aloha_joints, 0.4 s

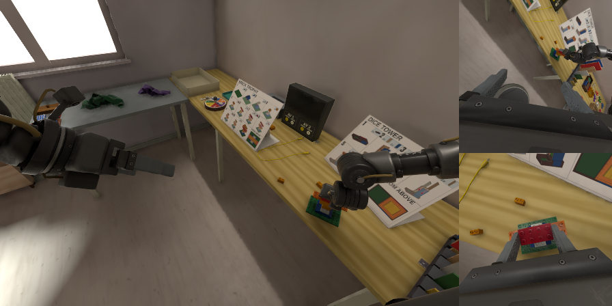R joints 91 59 -125 122 -70 -51 16, 450 -478 103, 43 -39 -82, -67 -74 0, 62. L joints 163 29 -147 144 -5 3 -9, 382 99 450, 30 -60 -74, -51 -76 41, 110. Torso joints 776. Base. Camera 132 -15 698, 73 -13 -67, -18 -98 0
[2.849, 0.513, -2.561, 2.510, -0.093, 0.058, -0.162, 1.00, 1.588, 1.030, -2.185, 2.136, -1.214, -0.899, 0.286, 0.56, 0.776, 0.000, 0.000, 0.000]

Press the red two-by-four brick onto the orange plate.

[2.846, 0.511, -2.560, 2.507, -0.093, 0.059, -0.162, 1.00, 1.587, 1.037, -2.178, 2.121, -1.197, -0.882, 0.251, 0.47, 0.776, 0.000, 0.000, 0.000]
